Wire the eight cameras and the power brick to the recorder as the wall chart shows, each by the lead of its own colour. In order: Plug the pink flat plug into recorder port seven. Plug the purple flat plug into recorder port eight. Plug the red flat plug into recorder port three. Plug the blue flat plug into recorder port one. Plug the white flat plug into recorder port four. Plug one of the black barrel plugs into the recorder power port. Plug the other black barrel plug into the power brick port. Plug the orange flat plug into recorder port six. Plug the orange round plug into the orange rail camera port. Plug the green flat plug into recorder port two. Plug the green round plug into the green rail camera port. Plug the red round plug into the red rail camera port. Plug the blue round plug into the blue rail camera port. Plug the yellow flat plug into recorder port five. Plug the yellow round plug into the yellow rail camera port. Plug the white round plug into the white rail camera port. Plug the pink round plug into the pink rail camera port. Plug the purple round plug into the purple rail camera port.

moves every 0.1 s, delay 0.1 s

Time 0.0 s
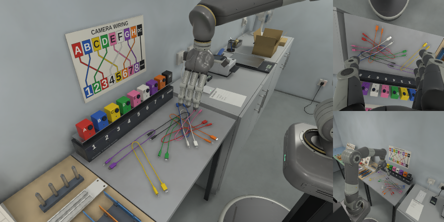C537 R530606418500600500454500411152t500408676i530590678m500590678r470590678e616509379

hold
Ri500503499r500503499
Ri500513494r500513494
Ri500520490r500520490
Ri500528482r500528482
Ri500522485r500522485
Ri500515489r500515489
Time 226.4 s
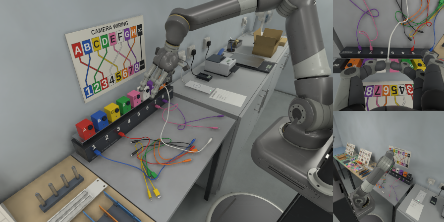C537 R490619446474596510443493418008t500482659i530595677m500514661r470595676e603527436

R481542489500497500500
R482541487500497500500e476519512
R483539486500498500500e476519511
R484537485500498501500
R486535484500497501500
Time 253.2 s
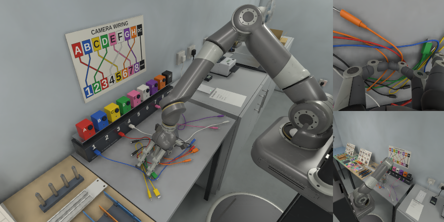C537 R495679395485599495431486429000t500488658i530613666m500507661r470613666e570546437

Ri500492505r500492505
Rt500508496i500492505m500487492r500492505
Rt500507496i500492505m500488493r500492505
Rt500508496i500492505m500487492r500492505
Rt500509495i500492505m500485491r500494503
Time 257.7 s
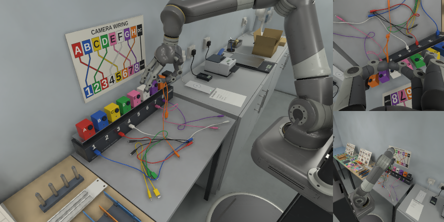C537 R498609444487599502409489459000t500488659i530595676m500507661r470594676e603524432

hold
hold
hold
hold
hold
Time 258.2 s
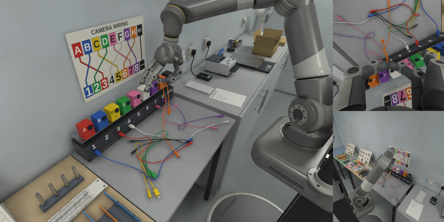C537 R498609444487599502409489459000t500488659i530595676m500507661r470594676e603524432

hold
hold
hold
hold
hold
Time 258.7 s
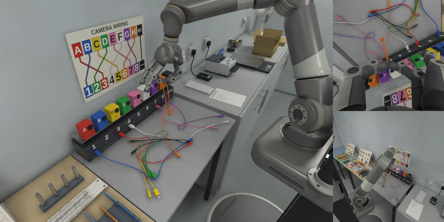C537 R498609444487599502409489459000t500488659i530595676m500507661r470594676e603524432

hold
hold
hold
hold
hold
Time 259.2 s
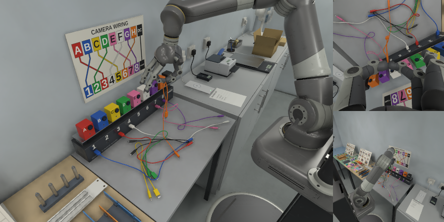C537 R498609444487599502409489459000t500488659i530595676m500507661r470594676e603524432

hold
hold
hold
hold
hold
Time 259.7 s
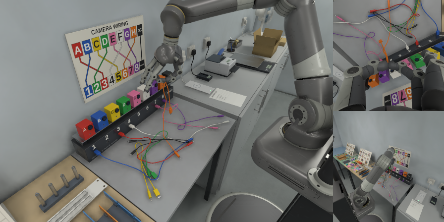C537 R498609444487599502409489459000t500488659i530595676m500507661r470594676e603524432

hold
hold
hold
hold
hold
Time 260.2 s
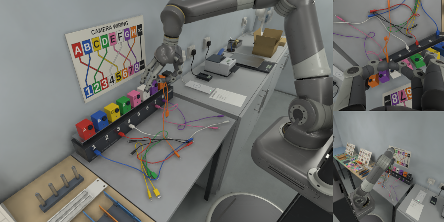C537 R498609444487599502409489459000t500488659i530595676m500507661r470594676e603524432

hold
hold
hold
hold
hold
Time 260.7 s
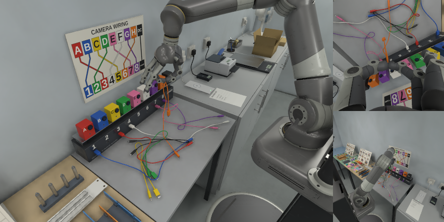C537 R498609444487599502409489459000t500488659i530595676m500507661r470594676e603524432

hold
hold
hold
hold
hold
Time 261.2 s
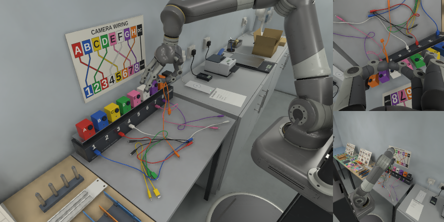C537 R498609444487599502409489459000t500488659i530595676m500507661r470594676e603524432

hold
hold
R500493499
R500485497
R501479495501500500500
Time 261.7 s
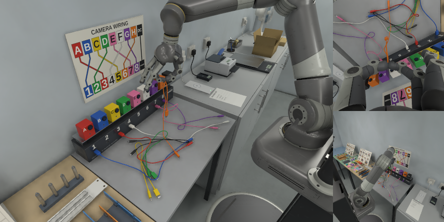C537 R498606443487599502409489460000t500488659i530595676m500507661r470594676e604523431

R501475494
R500471493501500500500
R500470493501500500500
R500469492501500500500
R500469492501500500500
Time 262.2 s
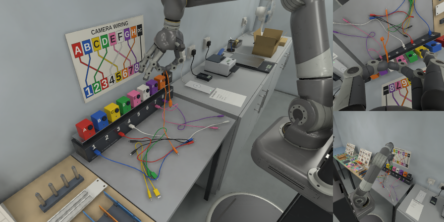C537 R498590439487599505409490459000t500488659i530595676m500507661r470594676e605518423

R500468491e501495490
R500468490501500501500e501495490
R500468489e500495488
R501469488501500500500e498495488
R500472488e497496490
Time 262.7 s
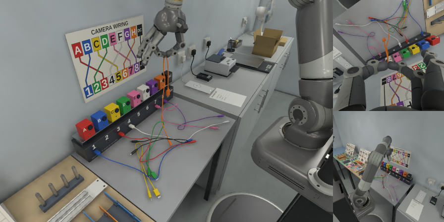C537 R498572433485599506409489459000t500488659i530595676m500507661r470594676e605515416

R500473489501501500500e497497490
R501474489
R501475489501500500500
R500477490
R500478491
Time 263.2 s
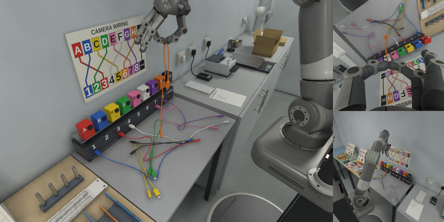C537 R498558427485599508409489459000t500488659i530595676m500507661r470594676e604514411

R500481493
R500485494501500500500
R500492496
hold
hold
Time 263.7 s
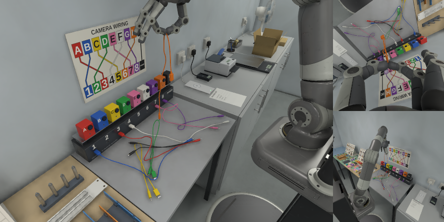C537 R498552425485598509409490459000t500488659i530595676m500507661r470594676e602513409

hold
hold
hold
hold
hold
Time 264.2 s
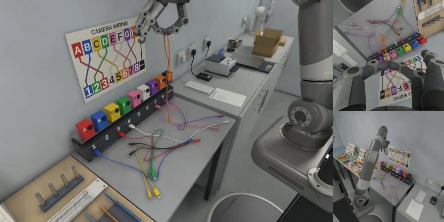C537 R498552425485598509409490459000t500488659i530595676m500507661r470594676e602513409

hold
hold
hold
hold
hold
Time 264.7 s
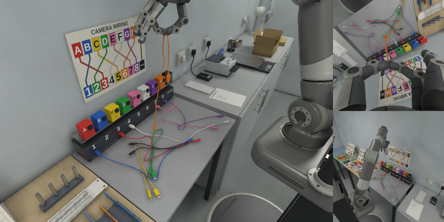C537 R498552425485598509409490459000t500488659i530595676m500507661r470594676e602513409

hold
hold
hold
hold
hold
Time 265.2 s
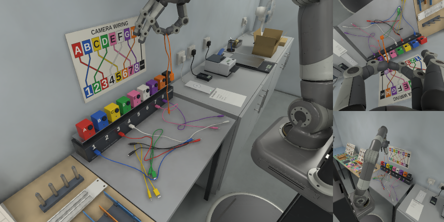C537 R498552425485598509409490459000t500488659i530595676m500507661r470594676e602513409

hold
hold
hold
hold
hold
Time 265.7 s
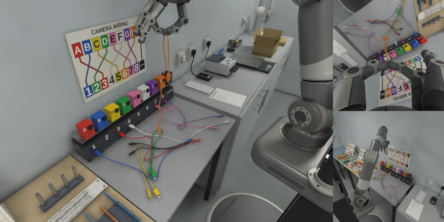C537 R498552425485598509409490459000t500488659i530595676m500507661r470594676e602513409

hold
hold
hold
hold
hold
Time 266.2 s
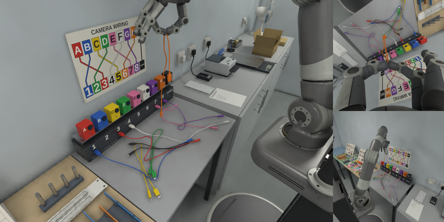C537 R498552425485598509409490459000t500488659i530595676m500507661r470594676e602513409

hold
hold
hold
hold
hold
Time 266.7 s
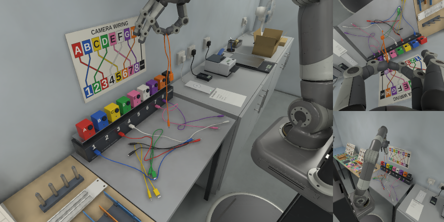C537 R498552425485598509409490459000t500488659i530595676m500507661r470594676e602513409

hold
hold
hold
hold
hold
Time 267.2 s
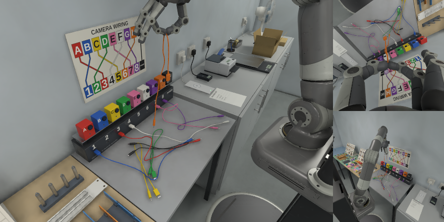C537 R498552425485598509409490459000t500488659i530595676m500507661r470594676e602513409

hold
hold
hold
hold
hold
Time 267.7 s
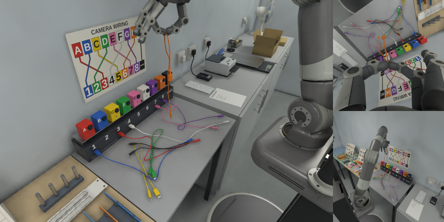C537 R498552425485598509409490459000t500488659i530595676m500507661r470594676e602513409

hold
hold
hold
hold
hold
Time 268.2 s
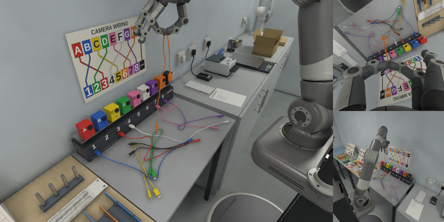C537 R498552425485598509409490459000t500488659i530595676m500507661r470594676e602513409

hold
R506501497500498500500
R512502493499496500500
R518503489499495500500
R521504487500493500500
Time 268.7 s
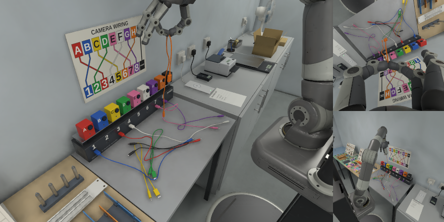C537 R504553421484598507412489453000t500488659i530595676m500507661r470594676e608511405

R521504487500493499500
R520504487499494499500e514490458
R517505490499494499500e506492443
R515505491499495499500e498497441
R513503491499496499500e496501450
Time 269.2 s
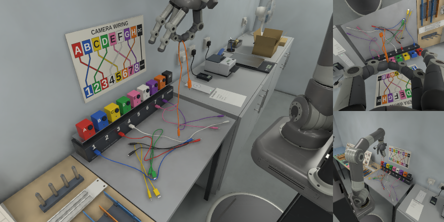C537 R513555415484599505418490444000t500488659i530595676m500507661r470594676e614506378

R514503493499496499500e498503462
R518504490500495499500e505503468
R522505486500493499500e512503472
R524506484499492499500e517502478
R523509486499492499500e519502485
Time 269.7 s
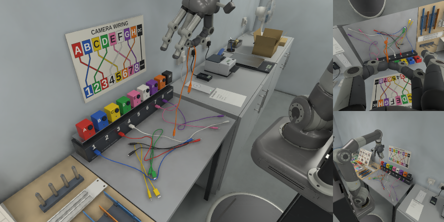C537 R523558409484599502425489435000t500488659i530595676m500507661r470594676e618508359

R519516489499492499500e518502491
R513521490499493499500e515501496
R505521492500493499500e510499503
R499520493500494499500e507498508
R495520493e505498511
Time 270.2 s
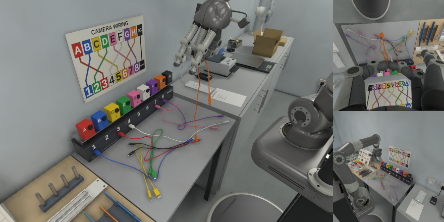C537 R529568403485599499435490425000t500488659i530595676m500507661r470594676e626508358

R493519491500498500500e503498511
R492518490500498500500
R490518488500498500500
R489519487500498500500
R488521487
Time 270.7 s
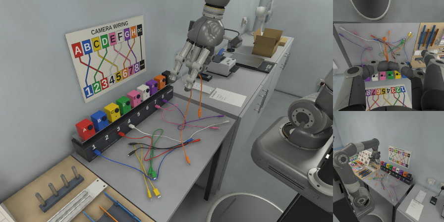C537 R523579397486599499437490423000t500488659i530595676m500507661r470594676e625507363

R487523486500498501500
R486524484500497501500
R485526482500497501500
R485528481500498500500
R485530479500498500500
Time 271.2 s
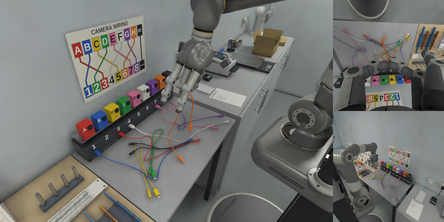C537 R516594388486599498440490420000t500488659i530595676m500507661r470594676e620506371

R486532478499498501500
R489532476
R491531476499500501500
R491530476499500500500
R491530477
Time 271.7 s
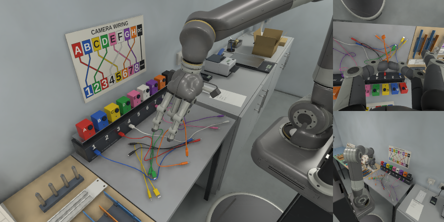C537 R509611375487599497441490420000t500488659i530595676m500507661r470594676e610507384

R492529478
R493528478499500501500
R493527479498500500500
R493527481
R496528486
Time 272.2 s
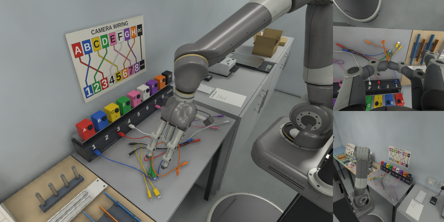C537 R505627363488599495441489420000t500488659i530595676m500507661r470594676e596511394

R501530492
R507529501499500501500
R512527511
R516526516499500501500
R518525518
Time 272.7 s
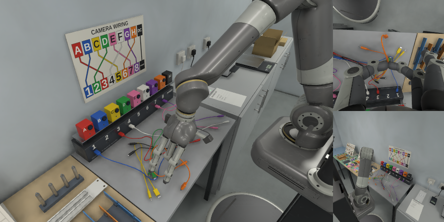C537 R509643365487599494442487420000t500488659i530595676m500507661r470594676e591514398

R518526519
R517526520
R517527520
R517527520499500501500
R516526520
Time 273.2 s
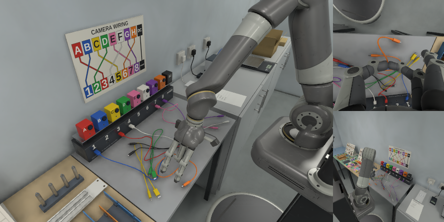C537 R519658376486599493442486420000t500488659i530595676m500507661r470594676e589515402

R515525520
R514525519
R513524517
R512521516
R512519515
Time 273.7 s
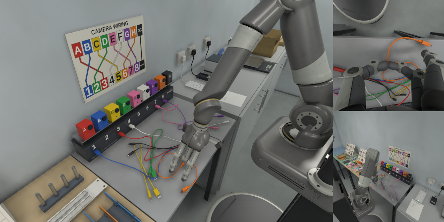C537 R526672386486599492442486420000t500488659i530595676m500507661r470594676e584519408

R509516513501500500500
R507513510
R504507505
hold
hold
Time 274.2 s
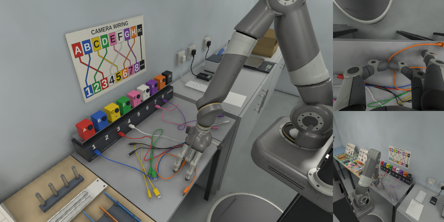C537 R529678390486599493442486420000t500488659i530595676m500507661r470594676e581521409

hold
hold
Rt500504496i500506497m500492493r500507497
Rt500491498i500517491m500508497r500517491
Rt500481500i500522487m500521499r500526484
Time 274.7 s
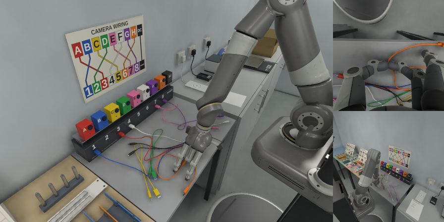C537 R529677390486599493442486420000t500487657i530600674m500508660r470600674e581521408

Rt500479501i500520487m500524500
Ri500514489r500515488
Rt500492500i500510492m500508500r500508493
Rt500497500m500502500
Rt500499500
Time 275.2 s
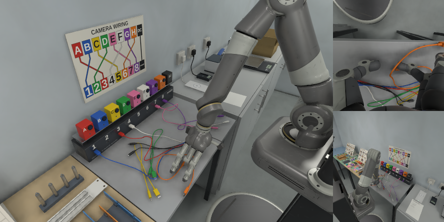C537 R529677390486599493442486420040t500467658i530625657m500531660r470624657e581521408

hold
hold
R501497501
R502493502
R502489503
R502486503
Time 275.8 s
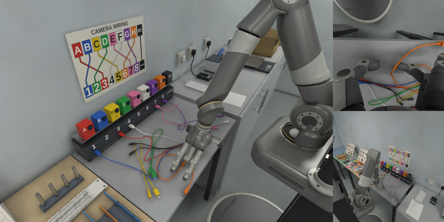C537 R530675391486599493442486420040t500467658i530625657m500531660r470624657e585519409

R501481502
R501476500
R500474500
R500474500e524492499
R500484500e515495501
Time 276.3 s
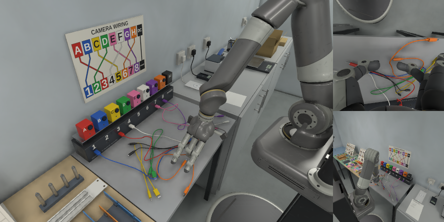C537 R530662391486599494442486420040t500467658i530625657m500531660r470625657e598514408

R500495500e504499501
R499500500e500501501
hold
hold
hold
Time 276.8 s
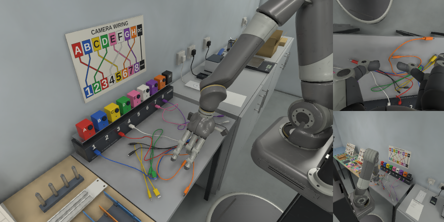C537 R530660391486599493442486420040t500467658i530625657m500531660r470625657e599514408

R499500493t500504500m500497500
R498500486499499500500t500506500m500495500
R497500480
R497500476499499499500t500504500m500495500
R497499474t500503500m500495500
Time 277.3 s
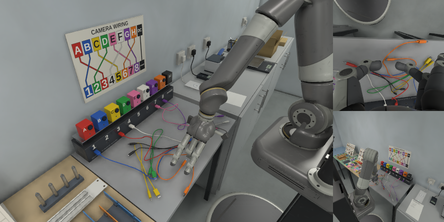C537 R529660383487599492443486419030t500472658i530625657m500526660r470625657e596514406

R496499473499499500500m500495500
R496500472499499500500t500503500m500495500
R496500472499499499500t500503499m500495500
R496500471499499499500t500504499m500495500
R496501471498499500500t500504499m500495500
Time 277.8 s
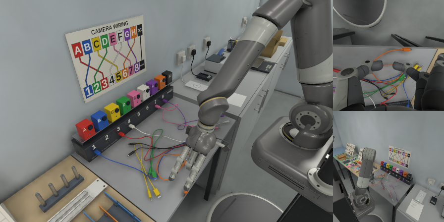C537 R527660367488599491444486418019t500476658i530625657m500519660r470625657e591514401

R497504472498498500500t500504500m500495500
R498506473t500504500m500495500
R499508474t500504500m500495500
R500509475500499500500t500504500m500495500
R500511479t500504500m500495500
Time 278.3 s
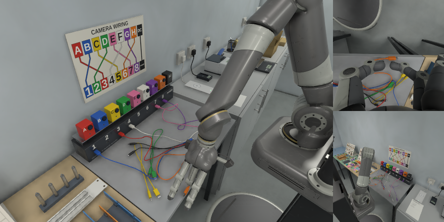C537 R526664352489599489446485417007t500481658i530625657m500512660r470625657e582517395

R499513484t500505500m500495500
R500516491t500505500
R500518497t500505500
R500518500t500505500
R499517501t500505500
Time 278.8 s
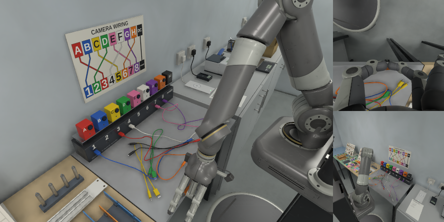C537 R526673348489599489446485417000t500487659i530625657m500507660r470625657e573521391

R497515502t500501499m500498499
R494512504t500502498i500497502m500496498r500496504
R491507507i500495504r500494505
R490502508i500495505r500493506
R490500508i500492506r500493506
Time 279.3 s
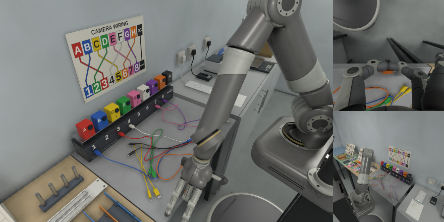C537 R522679350489599489446485417000t500488658i530621660m500507660r470619661e567525391

R490500508r500492506
R490500507i500497502r500494504
R489499507t500505497m500492495r500499501
R490499507t500508495i500505497m500487492r500496502
R492500506i500501499m500486491r500493505
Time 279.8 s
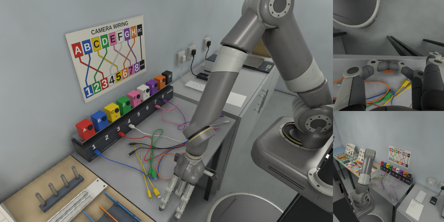C537 R516678354489599489446485417000t500488658i530612668m500506659r470614666e566527395

R496499503t500508495i500499501r500493504
R501496499i500497502m500487492r500494504
R504490497t500505497i500502499m500492495r500502499
R504483498t500500499i500509493m500501499r500512492
R502474499t500490501i500513489m500513501r500514490
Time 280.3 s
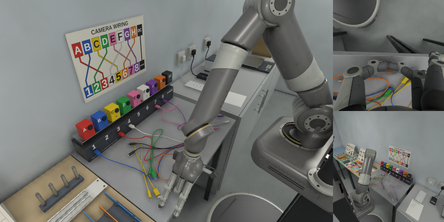C537 R516674354489599489446485417000t500488657i530613666m500507659r470610669e569525396

R500469500t500490501i500511490m500513501r500511491
R497472502i500507494r500508493
R495478503r500506494
R496488502
R499496501
